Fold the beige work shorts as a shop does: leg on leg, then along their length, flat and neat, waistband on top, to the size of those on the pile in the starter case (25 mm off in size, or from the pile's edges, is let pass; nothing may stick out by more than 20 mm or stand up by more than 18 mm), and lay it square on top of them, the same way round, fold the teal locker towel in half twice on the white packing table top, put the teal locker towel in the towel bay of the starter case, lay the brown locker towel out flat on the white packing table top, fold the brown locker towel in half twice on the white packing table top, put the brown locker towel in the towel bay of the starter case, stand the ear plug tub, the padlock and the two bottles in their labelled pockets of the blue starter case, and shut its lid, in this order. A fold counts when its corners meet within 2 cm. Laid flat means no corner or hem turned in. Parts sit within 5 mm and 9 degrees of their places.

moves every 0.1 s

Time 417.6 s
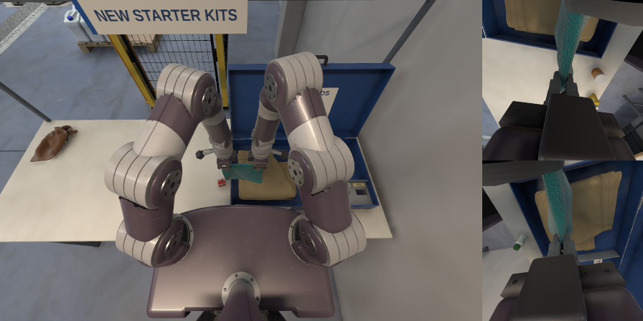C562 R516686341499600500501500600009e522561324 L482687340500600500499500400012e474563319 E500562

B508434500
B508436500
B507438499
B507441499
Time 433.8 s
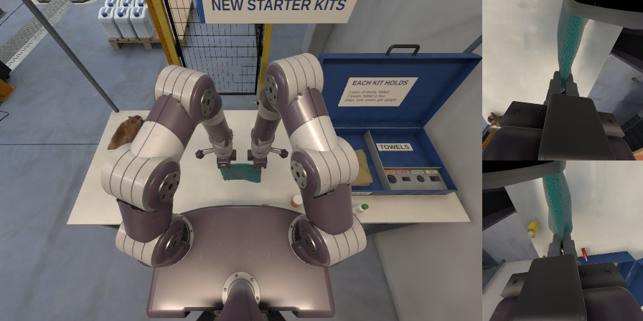C562 R516685341500600499500501600009e523561324 L483686340500600500500500400012e474563318 E500562

B490563501
B491560501
B491558500
B491554500
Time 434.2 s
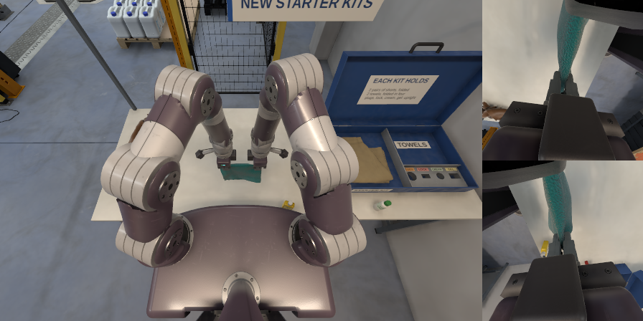C562 R516686341500600499500501600009e523561323 L483686340500600500500500400012e474563318 E500562

B492551500
B493548500
R502499500 B493545500
B494541500
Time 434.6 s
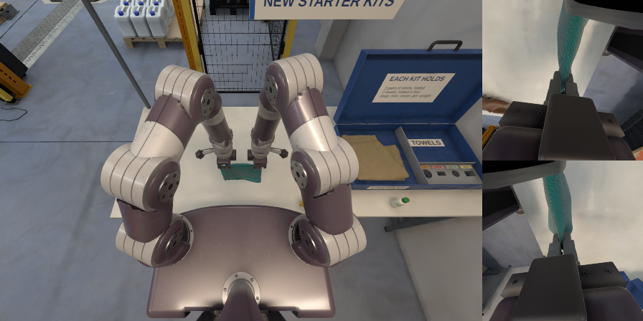C562 R516685341500600499500501600009e523561324 L483686340500600500500500400012e474563318 E500562

B494537500
B495532501
B496528501
B496525500
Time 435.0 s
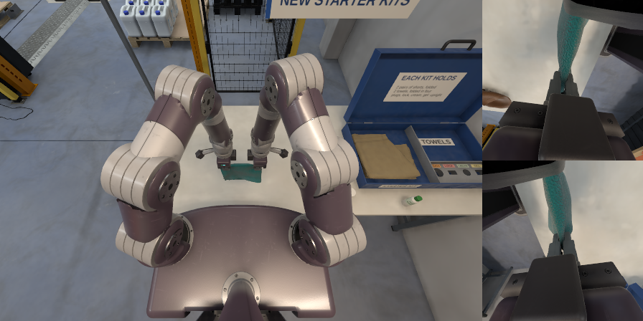C562 R516685341500600499500501600009e524561324 L483686340500600500500500400012e474563318 E500562

B497521500
B498516500
B498511500
B498507500
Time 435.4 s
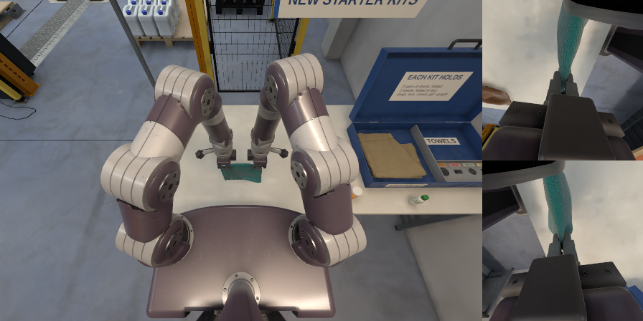C562 R517685341500600499500501600009e524561323 L483686340500600500500500400012e474563318 E500562

hold
hold
hold
hold
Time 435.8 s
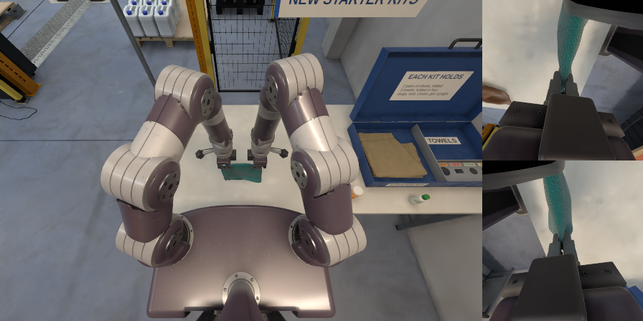C562 R516685341500600499500501600009e523561324 L482686340500600500500500400012e473563318 E500562

hold
hold
R500499499500500500500
R500499499
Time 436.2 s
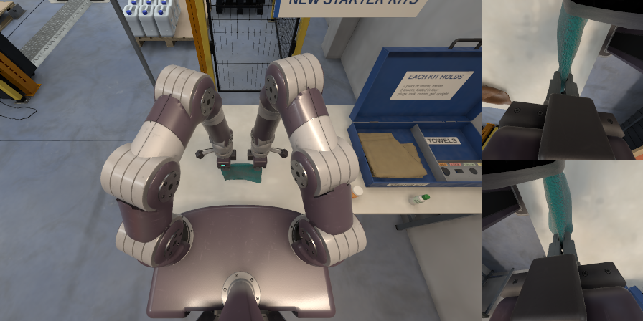C562 R516685341500600499500501600009e523561324 L482686340500600500500500400012e474563318 E500562

hold
hold
hold
L500499499
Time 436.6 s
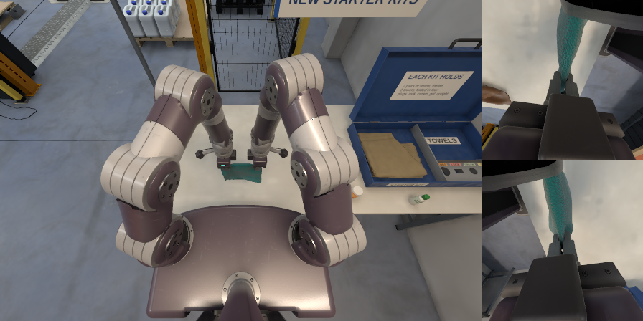C562 R516685341500600499500501600009e523561324 L482686340500600500500500400012e473563318 E500562

R500500501 L500500501
R500502508500500500500 L500502508500500501500
R500505515 L499505516
R500508521500500500500 L499507521500500500500
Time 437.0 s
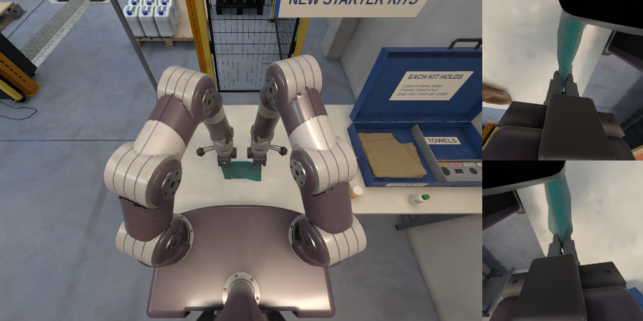C562 R516687345500600498500502600009e523563326 L482688344499600499500499400012e473565321 E500562

R500509523 L499509523
R500511523 L498510524500501500500
R500513523500500500500 L499512523499501500500
R500515523 L499513523
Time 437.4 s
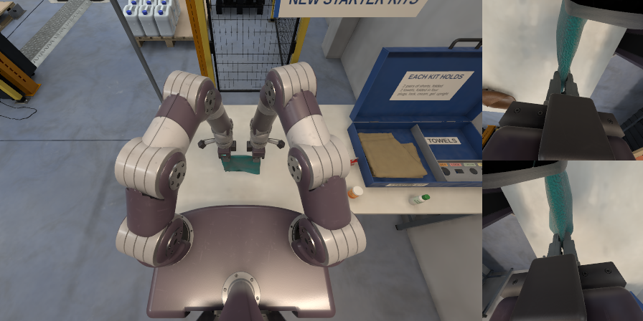C562 R516692355500600496500504600009e524571331 L482693355500600497499497400012e473572326 E500562

R500517522 L499515522500500500500
R500520521 L499518521
R501522519502500500500 L499520518502500500500
R501525515503500500500 L500521516503500500500
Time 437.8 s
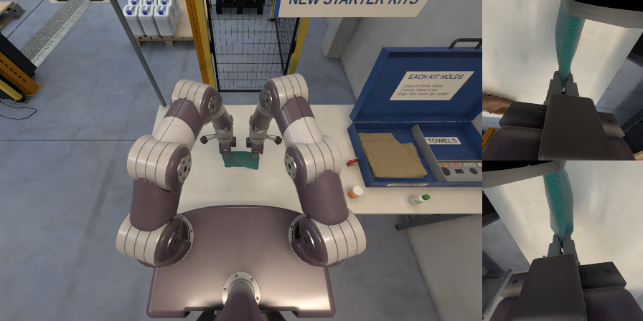C562 R516701365500600496500504600009e525582335 L482701364500600497499497400012e472582332 E500562

R501524510504500500500 L500521511503500500500
R500518502504500500500 L499515502504500500500
R500512493503500499500 L499509493504500500500
R500508485503500499500 L500506485503500500500
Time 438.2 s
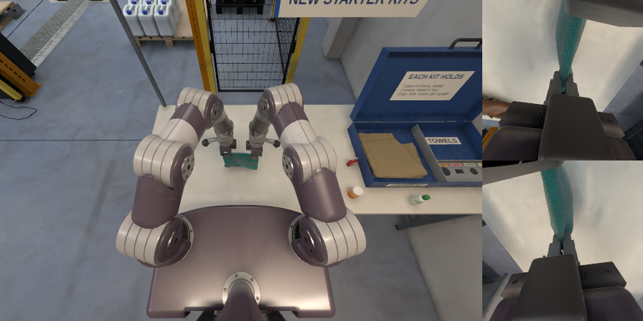C562 R516710366500600500500500600009e524589337 L482708366500600501499501400012e473588333 E500562

R501505480504500500500 L500505480503500500500
R501504479504500500500 L500504479503500500500
R501505479 L500503479
R500505480501500500500 L500503480501500500500
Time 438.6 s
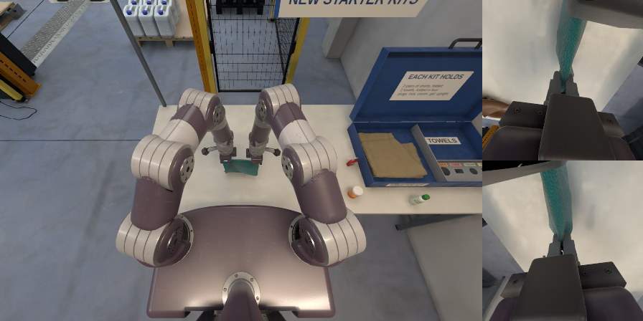C562 R516712359500600504501496600009e522588336 L482710358500600505499505400012e474587331 E500562

R500504481 L499504482
R501503483 L499504483
R501503484 L500503483
R501503483 L500502482
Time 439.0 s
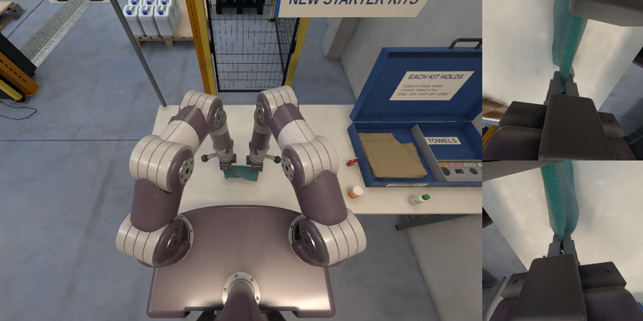C562 R516714352500600505501495600009e521589334 L482712351500600505500505400012e475587329 E500562

R501502484 L500501483
R500502486 L500501485
R500502487 L499502487
R501501489 L499501488
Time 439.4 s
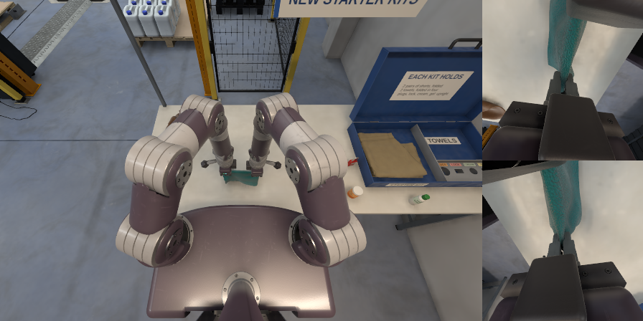C562 R516716346500600505500495600009e521590330 L482713345500600505499505400012e476588326 E500562

R501500490 L500500490
L500500494
hold
L499499498
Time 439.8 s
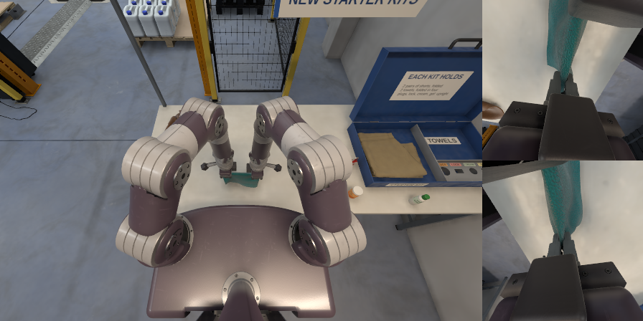C562 R516716344500600505501495600009e521590328 L482714343500600505499505400012e476588325 E500562

hold
hold
hold
hold
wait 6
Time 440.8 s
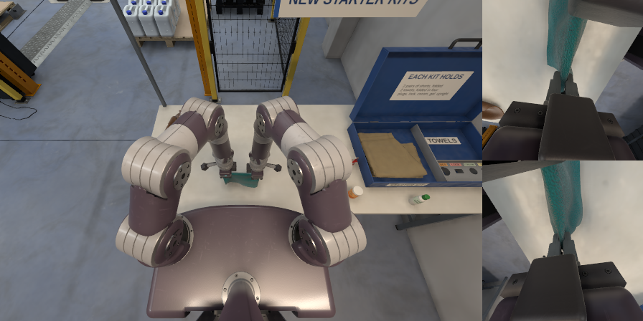C562 R516716343500600504501496600009e521590328 L482714343500600505499505400012e476588325 E500562

R500499501499500499500e501501499 L499499500498500501500e500500501
R500499503497500499500 L499499502497500501500
R500499504495500500500 L499499504495500500500
R501499504494500500500 L499499505494500500500
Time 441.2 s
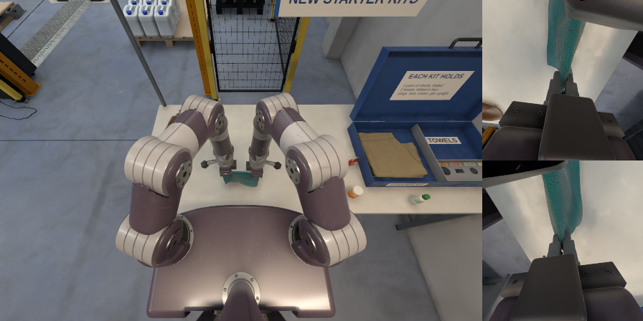C562 R516715345500600500501500600009e521590331 L482713345500600501499501400012e476588327 E500562

R501500505493500500500 L500499504493500500500
R500500504493500500500 L500498504493500500500
R500499504493500500500 L499499504492500500500
R501499505492500500500 L499499505492500500500
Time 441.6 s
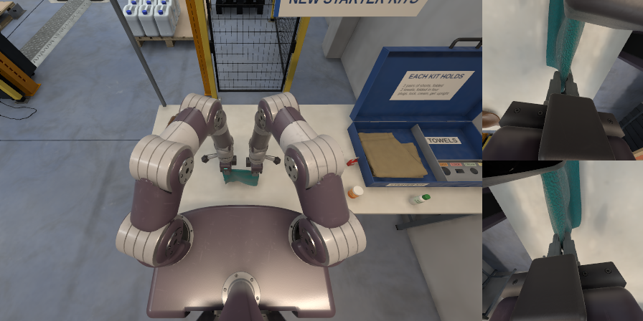C562 R516716348500600490501510600009e522592333 L482713347500599490499490401012e474590330 E500562

R501499505492500500500 L500499505493500500500
R500500504493500500500 L500499504494500500500
R500499503494500500500 L499499503494500500500
R501498502495500500500 L499498503496500500500
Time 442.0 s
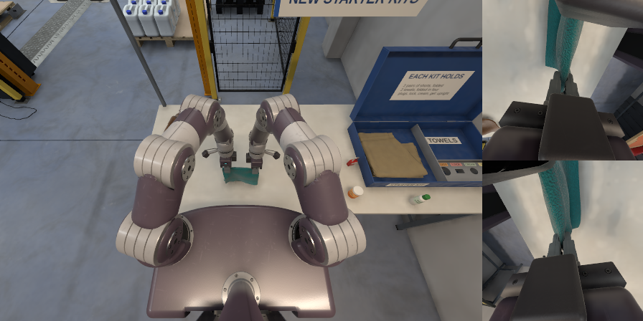C562 R516716350500598480500520598009e524595335 L482713349500598480499480402012e473593332 E500562

R501499500 L499499501498500500500
hold
hold
L500499499500500501500
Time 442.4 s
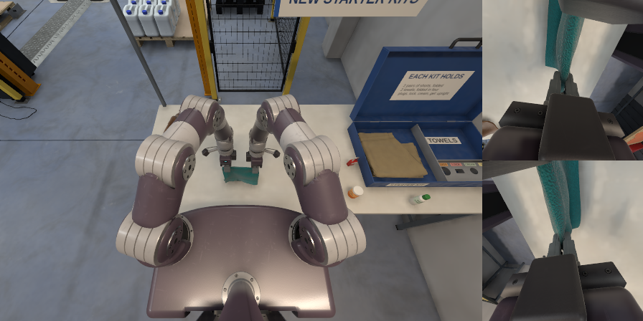C562 R516716350499598478500522598009e524596335 L482713350500598478499478402012e473594333 E500562

Re497498508 Le503494512
Le502494512
L499499499
hold
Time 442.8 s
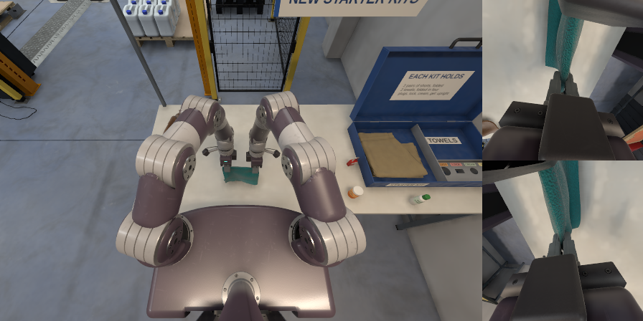C562 R516716350499598478500522598009e524595337 L482713349499598478499478402012e473594333 E500562

hold
R501494499500500499500 L500494500501500500500
R501488500501500499500 L500488501502500500500
R500484501502500500500 L499485502503500500500
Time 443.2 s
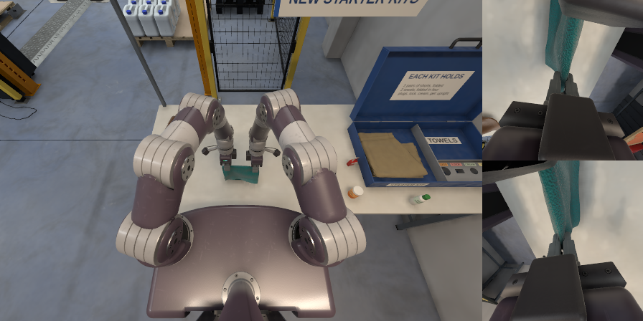C562 R516712351500598480501520598009e524593337 L482710350500598480500480402012e473592332 E500562

R500484502502500500500 L499485504504500500500
R501484504503500500500 L500486505504500500500
R501485505503500500500 L500488507504500501500
R500488506503500499500 L499491509504500501500
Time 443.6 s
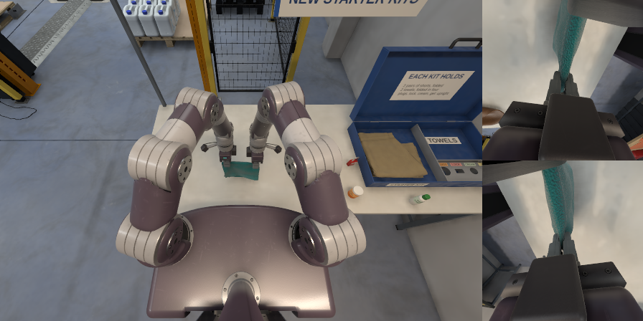C562 R516706353499599484501516599009e524586335 L482705353500599486500486401012e473586331 E500562

R500491508503500499500 L499494511503500500500
R500493512 L500496515502500500500
R501495515502500500500 L500496518502500500500
R501496519503500500500 L499496521503500500500
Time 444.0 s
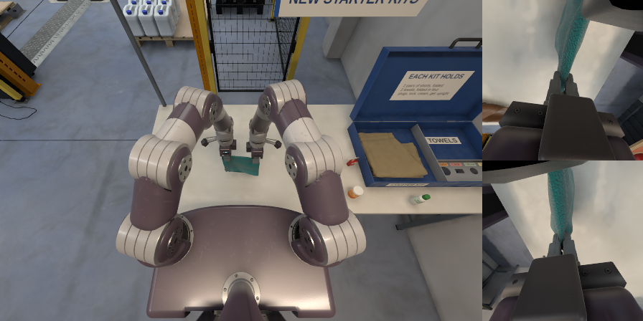C562 R516704359500599488501512599009e525585335 L482703361500599489499489401012e472586332 E500562

R500496522503500500500 L499496522503500500500
R500497524503500500500 L499496524503500501500
R500498525503500500500 L499497524503500501500
R501498526503500500500 L500500524504500500500
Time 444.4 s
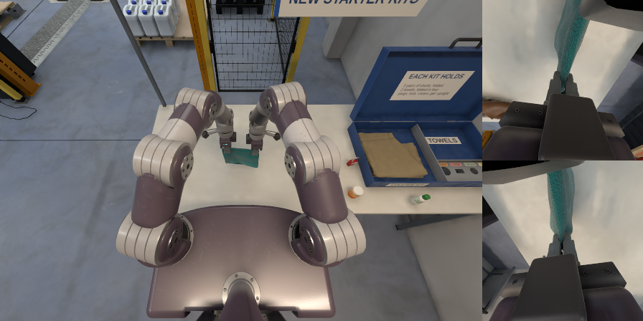C562 R516703370500600491501509600009e526587337 L482703371500600492499492400012e471589334 E500562

R501500526504499500500 L500503525504500500500
R500505526505499500500 L499507524505500500500
R500510525506500499500 L499511521505500500500
R500513517506500500500 L499513511505500500500
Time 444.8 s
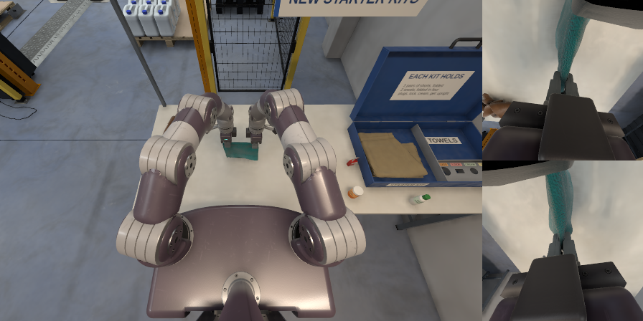C562 R516706381500600497500503600009e527594339 L482707381500600498499498400012e470596336 E500562

R500514506505500500500 L500514498505500500500
R500514491505500500500 L500513485504500500500
R500513479504500500500 L500513475503500500500
R500512474504500500500 L500512472503500500500
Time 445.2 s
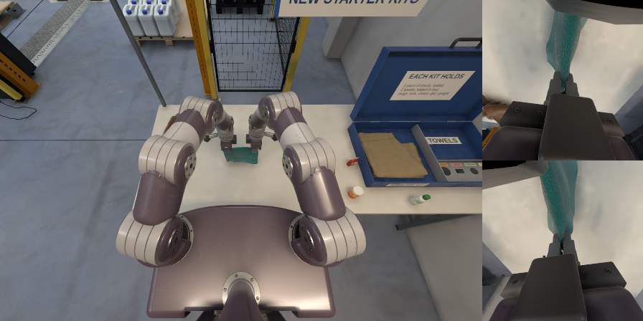C562 R516712376500600502501498600009e526596338 L482713374500600503499503400012e471597335 E500562

R500511474503500500500 L500511474503500500500
R500510475503500500500 L500509476502500500500
R500509476503500500500 L500508476502500500500
R501507475503500500500 L500506475502500500500
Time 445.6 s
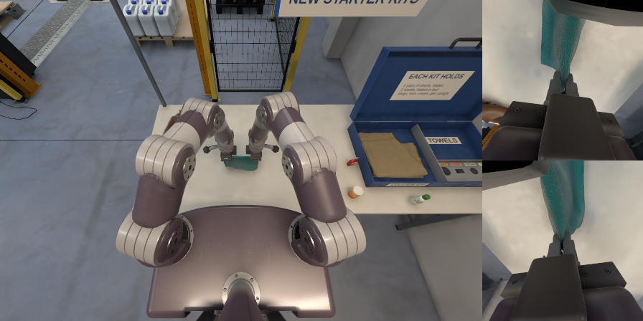C562 R516717366500600506501494600009e524595337 L482717364500600507499507400012e473596332 E500562

R501504475503500500500 L500504475503500500500
R501502475503500500500 L500503475
R500502475 L499503476502500501500
R500504477502500499500 L499506478502500501500
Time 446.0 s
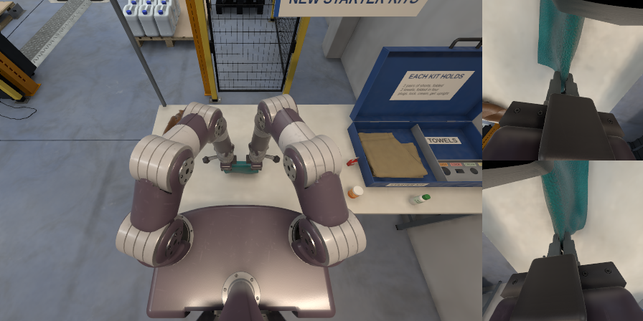C562 R516719356500600509501491600009e522594333 L482719354500599511499511401012e475595328 E500562

R500507480503500499500 L500509480502500500500
R501510482503500500500 L500511483502500500500
R501513483 L500513485502500500500
R501514485502500500500 L500514486502500500500
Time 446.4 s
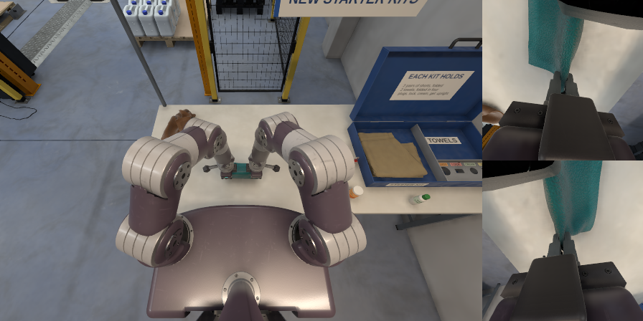C562 R516724348500599512501488599009e523599324 L482725347500599513500513401012e474600320 E500562

R501513487502500500500 L499514487
R500512488 L499512489
R500512489501500500500 L500511490
R501511490 L500511491
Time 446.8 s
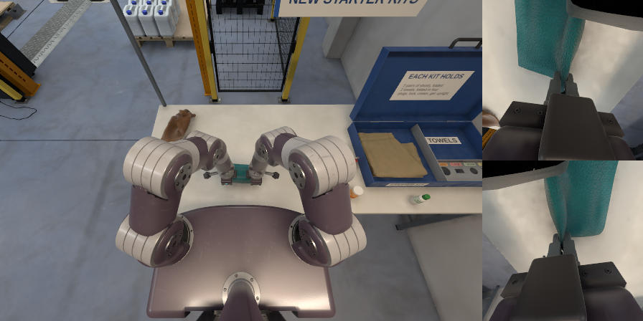C562 R516730343500599513501487599009e524606317 L482730342500599514500514401012e473606314 E500562

R501510491 L499511491
R500509493 L499510492
R500508494 L500508494
R501505496 L500505497
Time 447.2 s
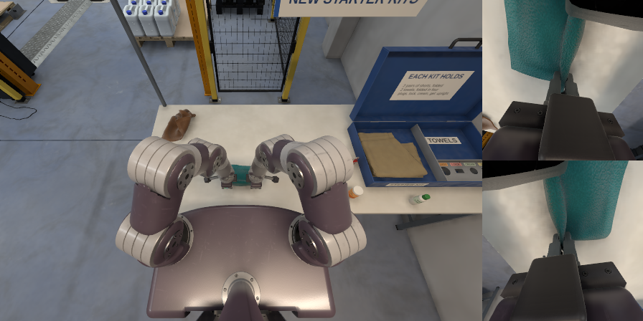C562 R516734341500599514501486599009e524610314 L482734340500599514499514401012e473611312 E500562

hold
R501501498 L499500499
hold
R501501498500500499510 L500499499500500500506
R501499498499500500500 L500498499499500500500
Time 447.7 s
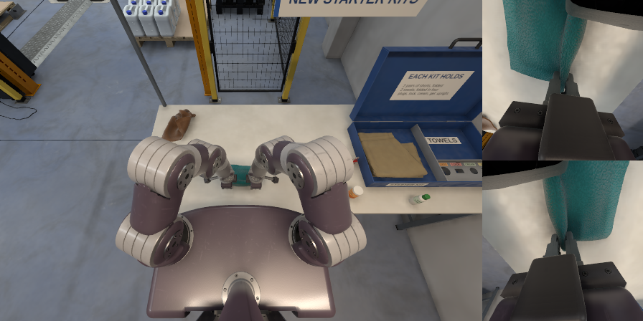C562 R516734341500599514500486599019e524610313 L482734340500599514499514401013e473611311 E500562

R501497499498500500500 L500497499498500500510
R501496500498500500497 L500496500497500500504
R500496499497500500505 L500495500497500500500
R500495499497500500500 L500496499497500500506
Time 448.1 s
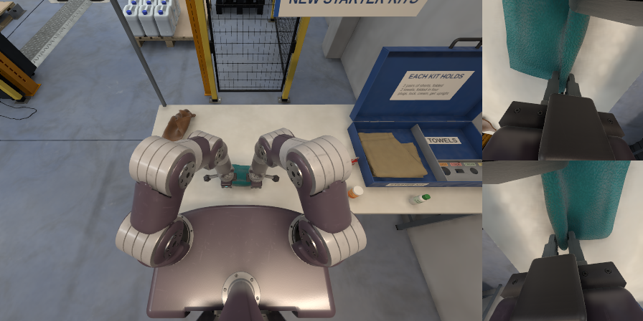C562 R516732341500600510500490600024e523608317 L482733340500600510499510400018e474609316 E500562

R500495498497500500507 L500496498497500500513
R500494498497500500500 L500494498497500500500
R500492499497500499507 L500492499497500500507
R500488500497500500500 L500488500497500500500
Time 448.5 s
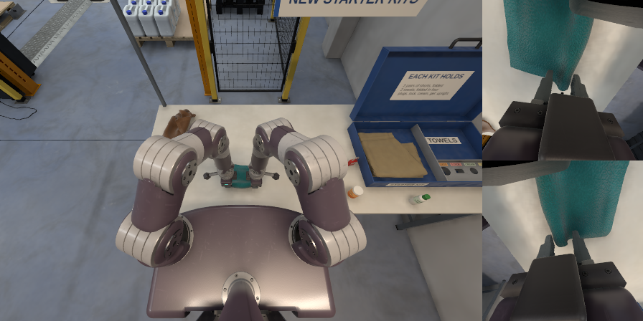C562 R516729341500600505500495600038e521604323 L482730340500600505499505400038e476605322 E500562

R500485500497500500500 L499485500497500500500
R500490500 L499490499
L500496498
L500499499e500501497
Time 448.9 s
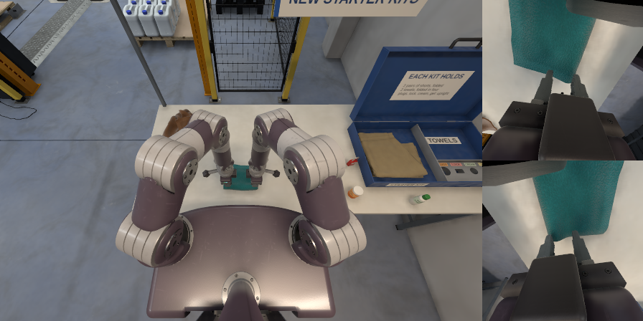C562 R516726341500600503500497600038e520600327 L482726340500600503499503400038e477600326 E500562

hold
hold
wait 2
L500499499
hold
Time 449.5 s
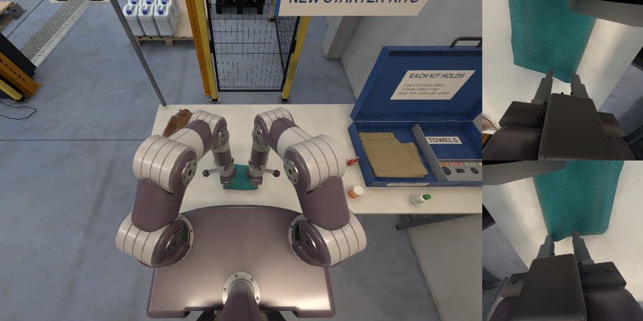C562 R516725341500600503500497600038e520599327 L482726340500600503499503400038e477600326 E500562

R500497499499500500506e504500494 L500498499499500500506e497501494
R500493501498500500500e503496500 L500494501498500500500e498496499
R499490502497500501500e502491508 L500490502497500500500e499492507
R500493506497500500500e502494510 L501492506497500500500e499494508
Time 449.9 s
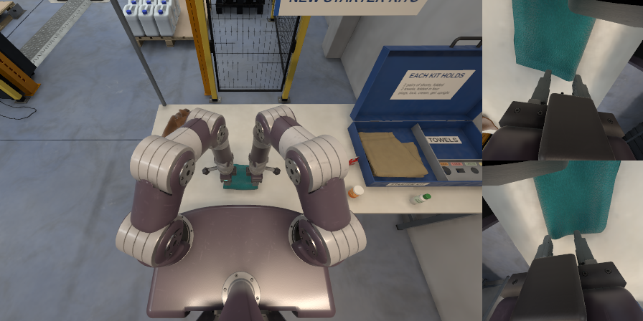C562 R516723342500600501501499600044e521598328 L482724341500600501499501400044e476598326 E500562

R500498510498500500500e502500508 L500498509e497501506
R500497515498500500500 L500498516499500500500e497501508
R500497519 L500497520498500500500
R500498524499500500500 L500497524
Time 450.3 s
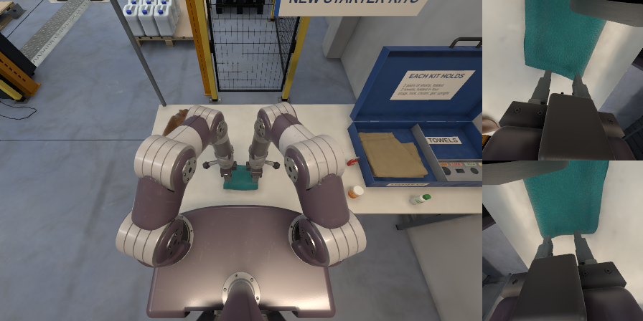C562 R516722348500600498501502600044e522598331 L482723347500600497499497400044e475598329 E500562

R500498529498500500500 L500498529499500500500
R500499533 L499498532499500501500
R500499530499500500500 L499498530499500501500
R500499516 L500499516499500500500
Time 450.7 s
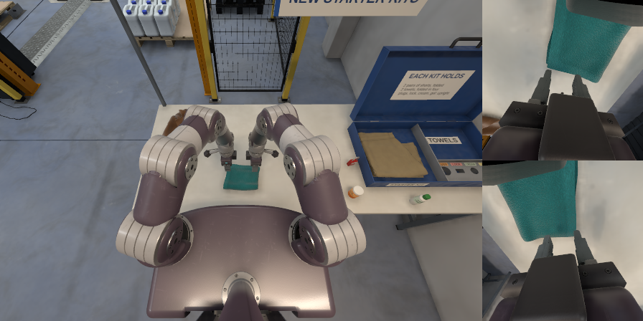C562 R516722361500600494500506600044e525602334 L482723361500600495499495400044e473603333 E500562

R500499504
hold
hold
hold
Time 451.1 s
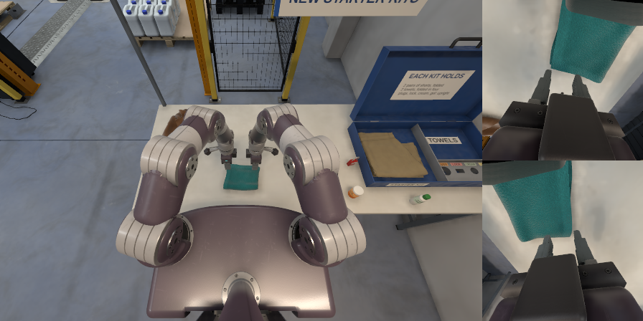C562 R516722363500600495500505600044e525603335 L482723362500600495499495400044e473603333 E500562

hold
L501500500
hold
R501499499
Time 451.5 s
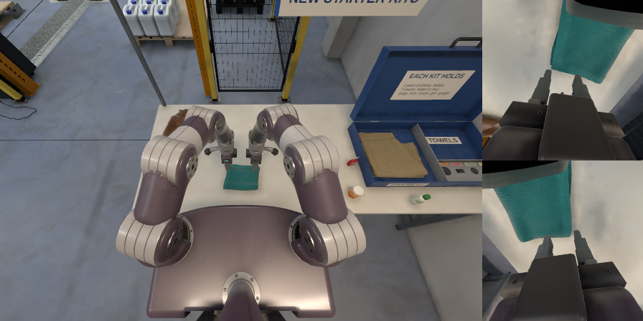C562 R516722363500600495500505600044e525603334 L482723362500600495499495400044e473603333 E500562

hold
hold
R503497497501500500500 L500499500501503500500
R507495495 L500499501501506500500
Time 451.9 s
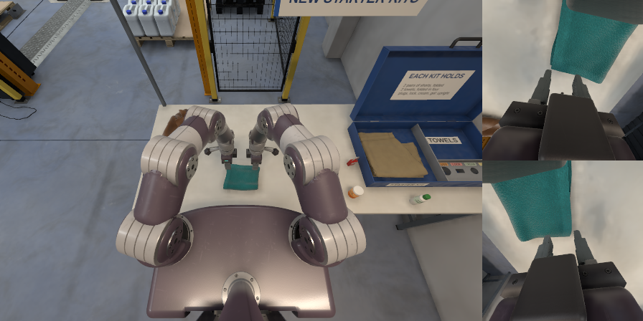C562 R517722363500600495501505600044e525602334 L482723362500600495497495400044e473603333 E500562

R509494493502500500500 L499499501501508500500
R510494493502500500500 L499499500501509500500
R512493493502500500500 L499499500500510500500
R513493492503500500500 L499499501500511500497
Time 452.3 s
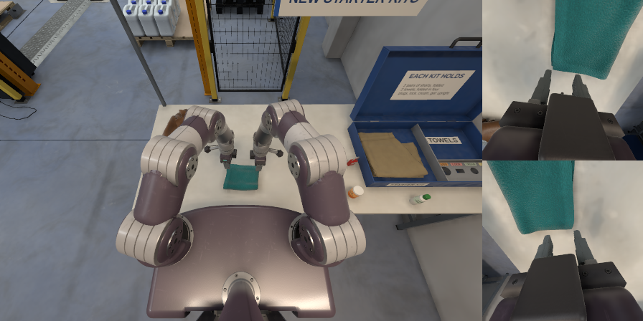C562 R521719360500600498501502600044e528598334 L482723363500600496484496401044e473603333 E500562

R513492492503500500500 L499499502501512500500
R513492491503500500500 L499499502502513499500
R514491491504500501500 L499499501501514499500
R514491492504500501500 L499500501501514500500
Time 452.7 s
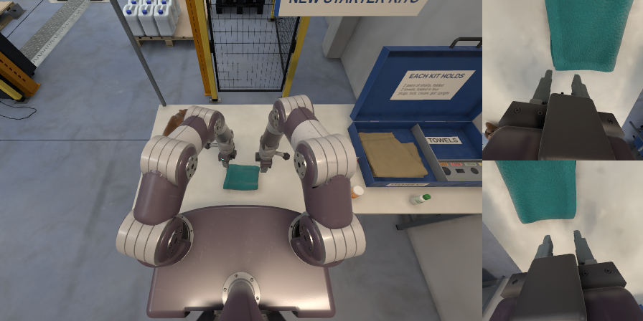C562 R527716357499600504501496600044e532592332 L482723364500600497465497406041e472604333 E500562

R513491493504500500500 L500500502501514500500
R513491494504500500500 L500499502501515500500
R513491494505500500500 L499499501501516500500
R512491494505500500500 L499499501501516500500
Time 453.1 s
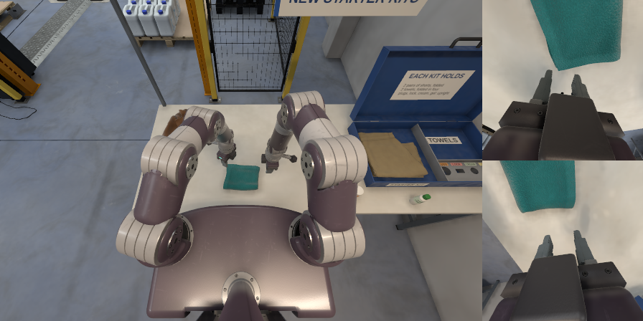C562 R533712354498599511501489599044e536588330 L481723365500600498444498417041e472604333 E500562

R513491495505500500500 L499500502501516500500
R513491496506500501500 L500500502501516499500
R512491496507500501500 L500500502501516499500
R512491495506500500503 L500500502501516500500
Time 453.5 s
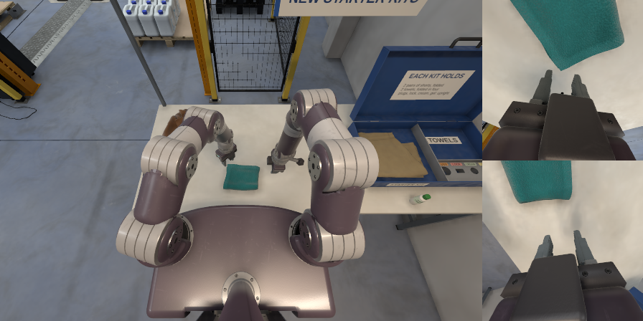C562 R538708353497598520501480598044e541584328 L481723366500600499425500434041e472604334 E500562

R512491495506500500500 L500500501501515500500
R511491496507500501500 L500501501501515499500
R510492496507500501500 L500503501501515498500
R510492497507500500500 L500504501501515498500
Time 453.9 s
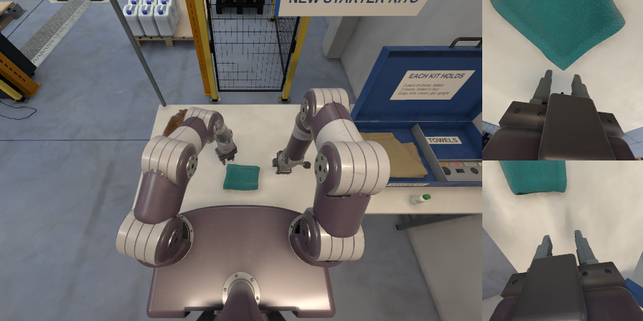C562 R543705351496595530501470595047e546581325 L481724367502600500412502453041e471606334 E500562

R509493498507500500500 L500505501501515498500
R508493497507500500500 L500505501501514497500
R508493498507500501500 L499506501501513497500
R507493497507501501503 L499506501501513497500
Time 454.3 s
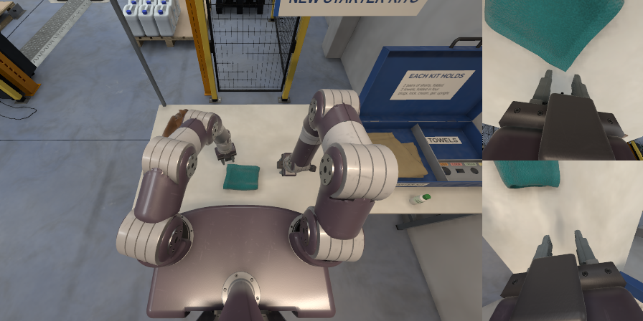C562 R548702350496592540501460592047e550580323 L481727368506600501404506473041e469609334 E500562

R506493498507501500500 L500505500501512497500
R505494498506500500500e503500499 L500505500501511498500e496510497
R503495499505500501500e507501507 L500505501501509498500e494517487
R502497499504500501500e506502507 L501504501501506498500e492525476
